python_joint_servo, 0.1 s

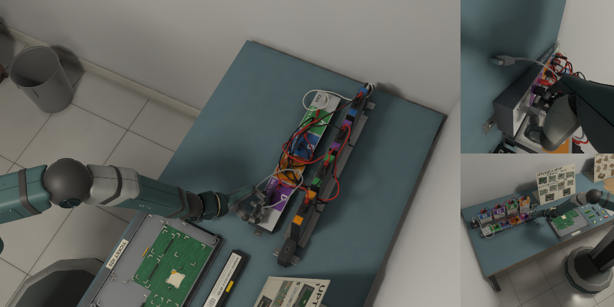R joints 48 81 69 -34 -69, 542 -577 56, 0 -84 -54, 100 0 -1, 4, tips 18 33 107, 18 59 108, 7 45 65. Torso joints 768. Base. Camera 102 -811 1431, 36 27 -89, 47 -88 -7
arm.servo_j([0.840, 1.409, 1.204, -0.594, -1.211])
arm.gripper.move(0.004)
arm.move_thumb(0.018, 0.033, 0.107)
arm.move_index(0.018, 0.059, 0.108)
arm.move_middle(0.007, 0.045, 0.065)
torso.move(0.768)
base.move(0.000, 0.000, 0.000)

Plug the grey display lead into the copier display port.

arm.servo_j([0.840, 1.411, 1.214, -0.633, -1.210])
arm.gripper.move(0.000)
arm.move_thumb(0.018, 0.037, 0.105)
arm.move_index(0.019, 0.055, 0.106)
